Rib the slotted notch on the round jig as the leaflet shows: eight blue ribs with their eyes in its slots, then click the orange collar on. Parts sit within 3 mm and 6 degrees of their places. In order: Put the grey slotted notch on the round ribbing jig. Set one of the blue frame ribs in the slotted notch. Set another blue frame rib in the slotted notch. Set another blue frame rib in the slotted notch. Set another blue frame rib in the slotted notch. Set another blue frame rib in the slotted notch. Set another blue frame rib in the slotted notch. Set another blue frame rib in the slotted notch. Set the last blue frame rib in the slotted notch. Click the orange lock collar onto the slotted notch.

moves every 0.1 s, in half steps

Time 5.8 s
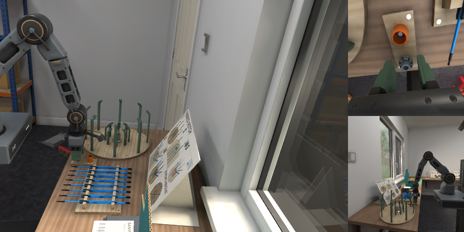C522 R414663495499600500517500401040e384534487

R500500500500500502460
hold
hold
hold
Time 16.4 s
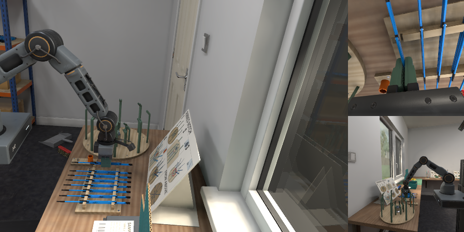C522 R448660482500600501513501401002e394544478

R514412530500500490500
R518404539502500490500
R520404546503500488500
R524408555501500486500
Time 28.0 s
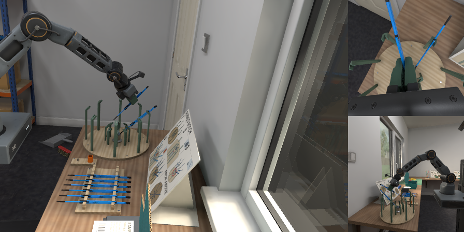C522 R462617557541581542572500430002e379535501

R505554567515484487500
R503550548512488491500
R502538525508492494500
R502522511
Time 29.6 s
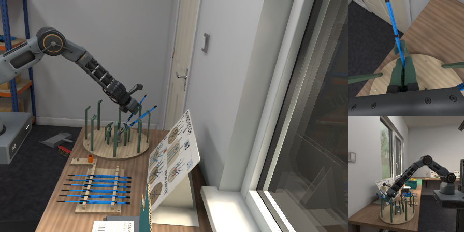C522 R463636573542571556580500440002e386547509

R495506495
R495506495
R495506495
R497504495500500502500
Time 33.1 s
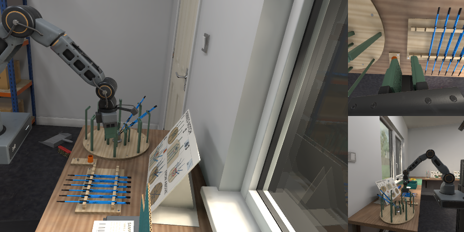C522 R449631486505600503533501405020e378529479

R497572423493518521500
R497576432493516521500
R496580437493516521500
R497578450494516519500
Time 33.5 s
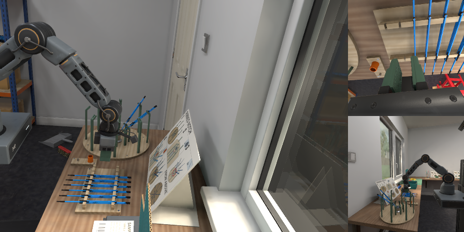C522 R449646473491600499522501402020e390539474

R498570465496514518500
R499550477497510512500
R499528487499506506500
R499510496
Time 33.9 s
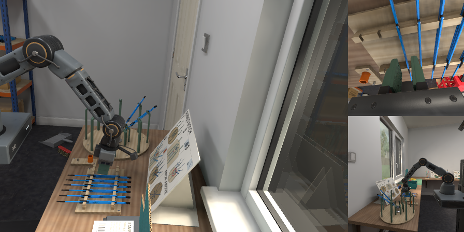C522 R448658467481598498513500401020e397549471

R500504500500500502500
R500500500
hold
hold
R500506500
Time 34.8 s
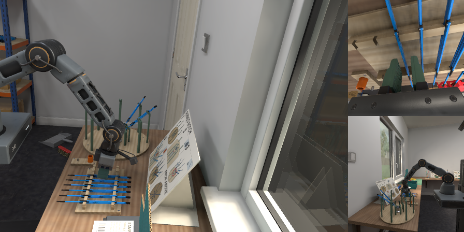C522 R448663467480598497514500401020e400552471

R500522500
R500512500
hold
hold
R500500500500500500479
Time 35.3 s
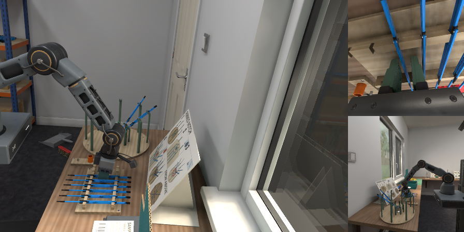C522 R448666467480598497514500401020e401554471

hold
hold
hold
hold
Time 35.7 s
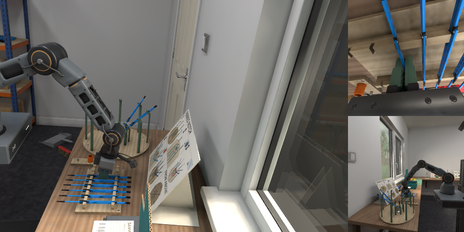C522 R448666467480598497514500401003e401554471

hold
hold
R500496500
R500490502
R499474506501496496500
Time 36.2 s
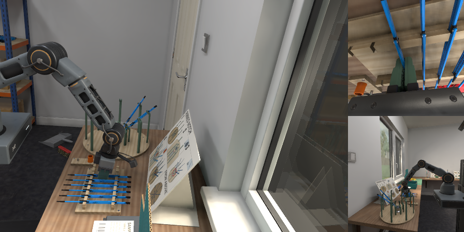C522 R448665467480598497514500401002e400554471

R497456512502490492500
R496434528503480488500
R492420541503474486500
R491414555504470484500
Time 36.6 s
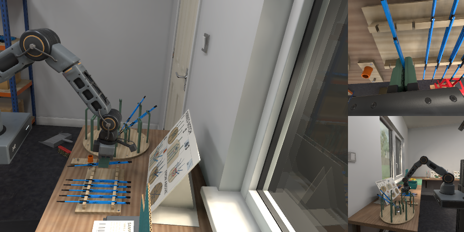C522 R447652472489599497527500404002e393542474

R489416565506468485500
R489418571508466485500
R489424575509466486500
R489430584509464486500
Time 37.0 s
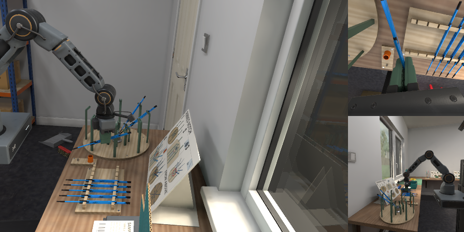C522 R445636486500600500547500412002e379530480

R489434590511464486500
R491440592513464487500
R492446597513462487500
R492454603515460487500
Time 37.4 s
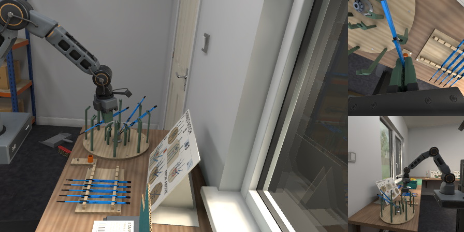C522 R443622505510599510570501428002e369524484

R493460607515460487500
R495472608517460490500
R497480610518460492500
R498492613518460492500
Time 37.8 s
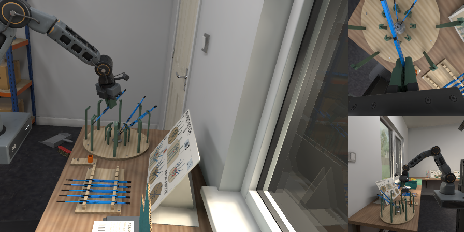C522 R441614532512595527590501457002e367523490

R498502613520460494500
R500512613519460496500
R501522609519462496500
R502536605519462496500
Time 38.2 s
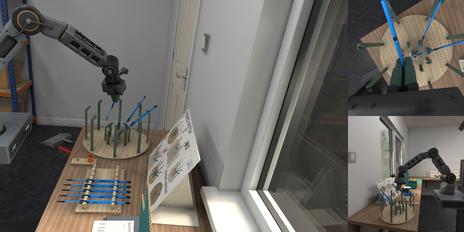C522 R441616557505590543599501485002e374530498

R504546597521464499500
R504552581518468500500
R505552559514474501500
R502540535510484500500
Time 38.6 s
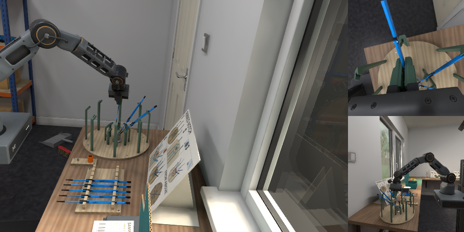C522 R441625573495585553600501508002e383542507

R503526515506492501500
R501512502
hold
hold
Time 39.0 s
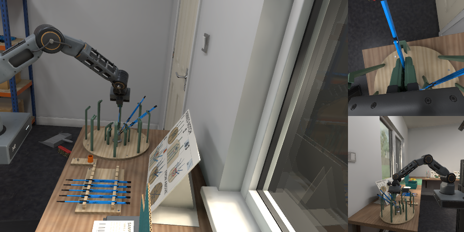C522 R441630576491583556599501514002e385545509

hold
R500506500
R500512502500500498500
R499516504
R499520504
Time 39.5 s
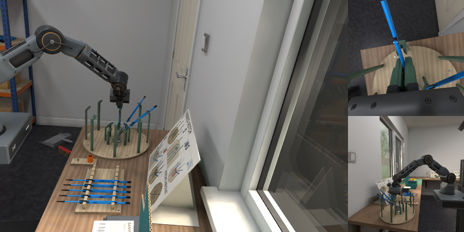C522 R441632577492583556599501514002e385546509

R499520504
R500518502
R500514500
R500512498
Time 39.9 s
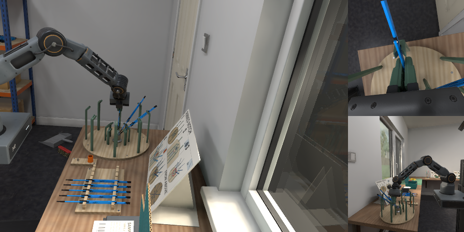C522 R441635577492583556599500514002e386548510

R501508496
R501506494
R502506492
R501506494
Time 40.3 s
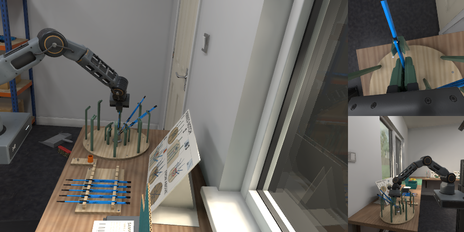C522 R441637577492582556599500514002e387548510

R501502496
hold
R500500500
hold
R500500500500500500518
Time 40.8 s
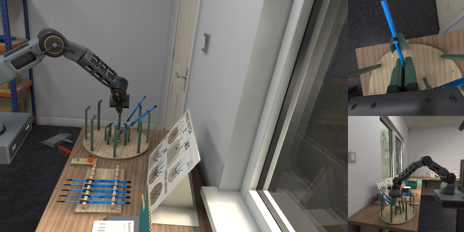C522 R442638576492583556599501514002e387548510

hold
hold
hold
hold
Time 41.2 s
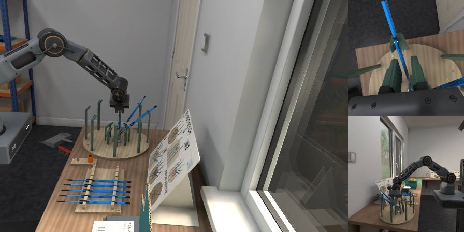C522 R442638576492583556599501514020e387548510

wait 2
R499496498
R499492494
R502480484498502500500
R505466470494508501500
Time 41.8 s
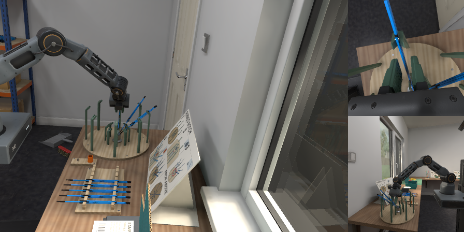C522 R442636574492583555599500513020e386546509

R506452450490516500500
R506446430486524499500
R508448414482530500500
R508452403477534503500
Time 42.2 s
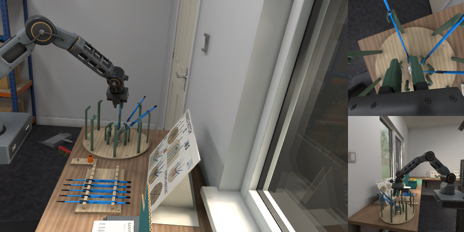C522 R443625560501588547600500496020e380535501

R508460395474538504500
R507468391476538505500
R508478387476540507500
R508488387475540509500
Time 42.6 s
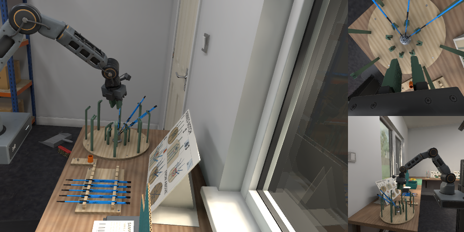C522 R445617536509595529595501467020e373527492

R506498386475540511500
R506506384474540513500
R506516384476542515500
R506526386477542517500
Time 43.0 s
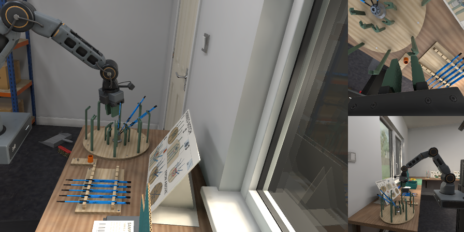C522 R446618511506599509580500440020e372526486

R505536392479540518500
R506544395481540520500
R505552399483538521500
R504558402485538521500
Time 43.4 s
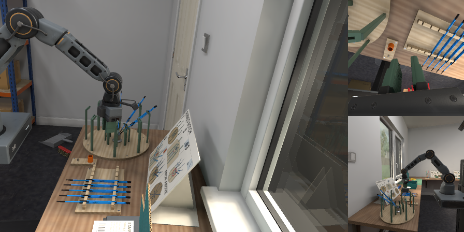C522 R447627488492600495559501419020e381531481

R502566410487538522500
R504572415487536522500
R504578423489536522500
R504580431491534521500
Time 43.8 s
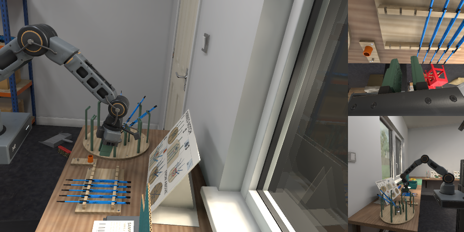C522 R448642470473596491534501406020e393543474

R501576443494530519500
R500566457496526518500
R502542476497518512500
R501524488498510508500
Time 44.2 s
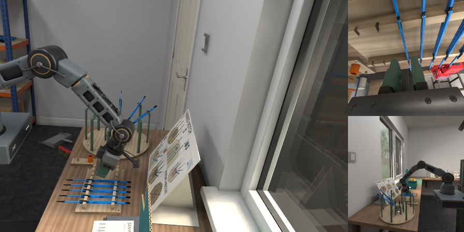C522 R448656460460591494515500401020e402557468

hold
R500502500
hold
hold
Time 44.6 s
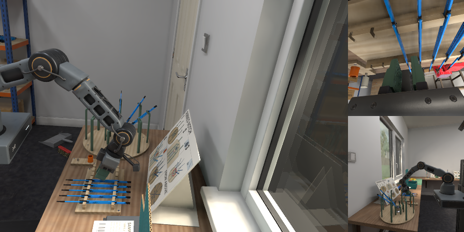C522 R448657459458591495513500401020e403559468

R500510500
R500520500
R500528500
R502530500
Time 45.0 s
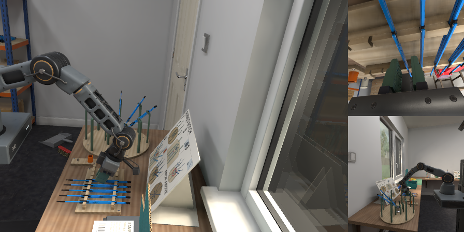C522 R448662459458591495513500401020e404561468

R500526500
R500518500
R500510500
hold
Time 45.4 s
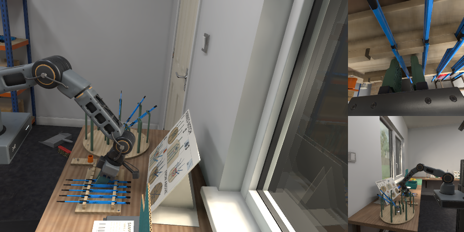C522 R448666459458591495514500401020e405564468

hold
R500500500
R500500500500500500480
hold
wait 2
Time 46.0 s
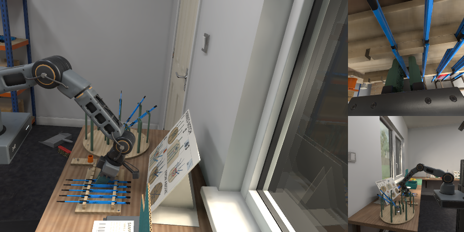C522 R448666459458591495514500401009e405564468

hold
hold
hold
R500496500
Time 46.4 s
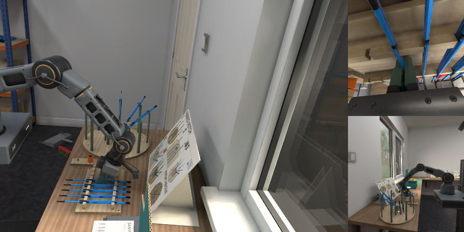C522 R448666459458591495513500401002e405564468

R500488502500498498500
R499472506499492496500
R497454514499482494500
R495434530503468488500
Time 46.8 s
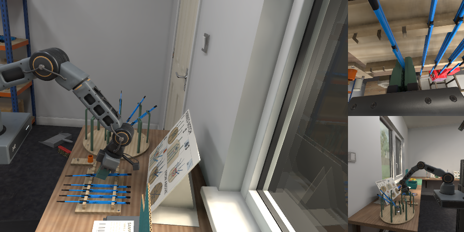C522 R448660461462592492520500402002e403558469

R491422545506456485500
R488418559508450485500
R488418569508446485500
R487422575509446486500
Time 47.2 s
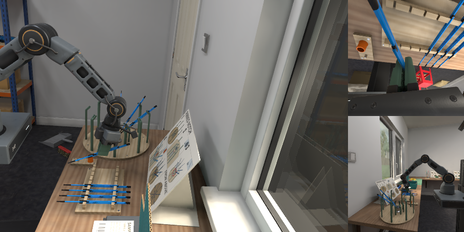C522 R445640475479597485558500419002e391541477

R485424581511446486500
R482430586513444489500
R481436590515444489500
R481444592516444491500
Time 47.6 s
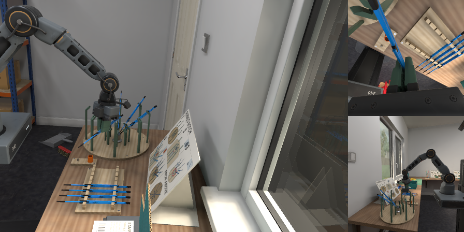C522 R441625494494599490587500451002e377529484

R482448596518442494500
R480458596517444496500
R479464600519444496500
R478472602519444498500
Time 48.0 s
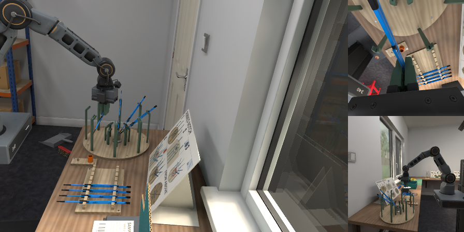C522 R437616516500600502600500492002e369524488

R478480604518442500500
R476492603519442505500
R474500605519444506500
R475512605519444506500
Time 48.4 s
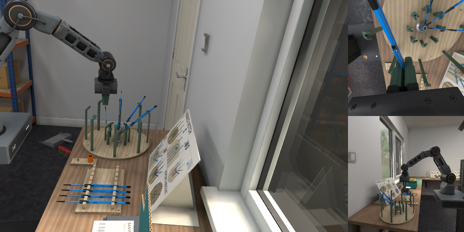C522 R431615539494599514594501535002e368525494

R474524605519444508500
R474538601518444512500
R477548591518446512500
R481554572514454511500
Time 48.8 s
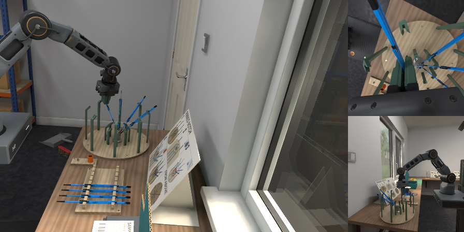C522 R426623559478595521571501570002e375533504

R486552550510464511500
R493538529506480508500
R497524512503492503500
R500510502
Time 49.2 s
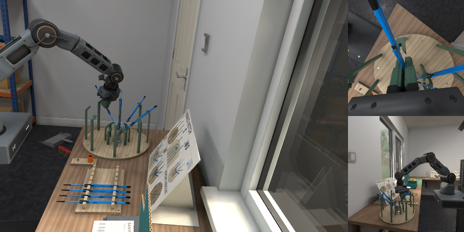C522 R424630565471593521561501579002e380540510

hold
hold
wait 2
R500506500500498500500
R498510500
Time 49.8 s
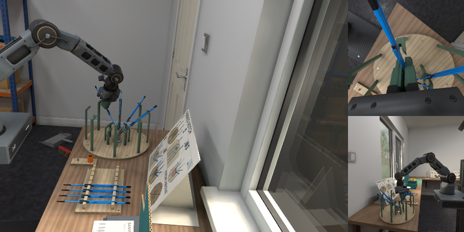C522 R424631565471593521560501580002e380541510

R498516501
R498518501
R496520501
R496518501
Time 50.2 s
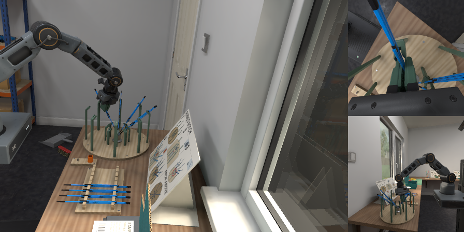C522 R423635565471593521560501580002e381542511

R500514502
R502512499
R505508497
R505506497
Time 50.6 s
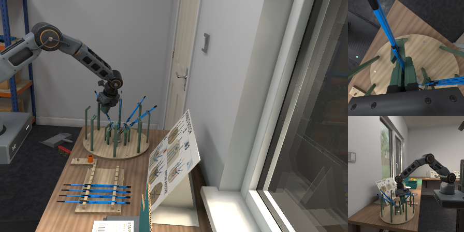C522 R424637565471593521560501580002e382544512

R505506497
R505506497
hold
hold
hold
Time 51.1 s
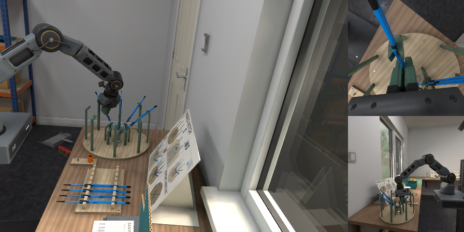C522 R424638564471593521560501580002e382544512

R500500500502500500518
hold
hold
hold
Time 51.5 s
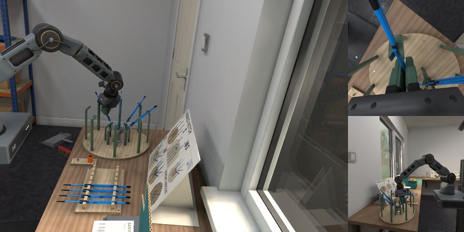C522 R424638564471593522560500580009e382544511

hold
hold
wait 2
R500498498
R500494498
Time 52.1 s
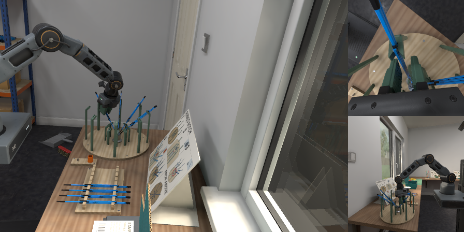C522 R425638564471593522560500580020e382544511

R505484495498502500500
R509472490499504498500
R514460476497512495500
R518450459494526492500
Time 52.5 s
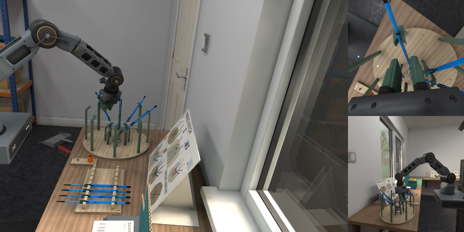C522 R427631561475594522566500575020e381541509

R520450439488538489500
R522454423484546488500
R520462412484550488500
R522472407482552490500
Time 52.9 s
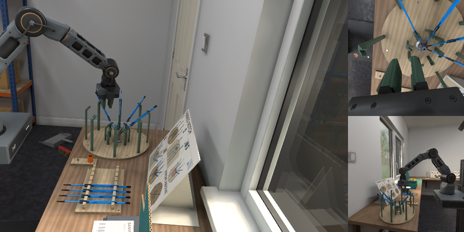C522 R432622543491598517588500547020e374530499

R521482402481552492500
R521488400479552493500
R521496400479552495500
R521504400480554497500
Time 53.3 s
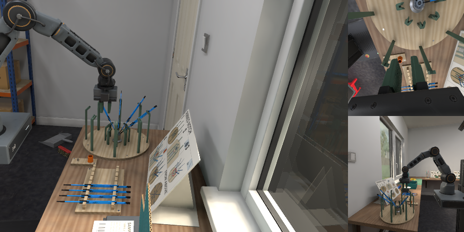C522 R436620522500600504600500510020e370525492

R519510400479554501500
R519514402479552503500
R518522404479552503500
R518528406480554506500
